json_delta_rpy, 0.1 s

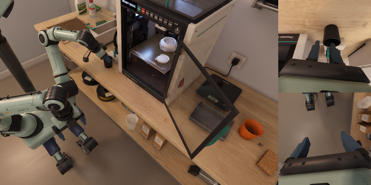R 296 26 884, 0 0 -100, 0 100 0, 94. L 30 445 887, 4 53 -85, -98 19 7, 32. Camera 700 -49 1558, -39 50 -77, 73 68 7

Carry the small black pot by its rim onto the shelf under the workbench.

{"left": {"position": {"x": 0.5, "y": 2.4, "z": -8.5}}}
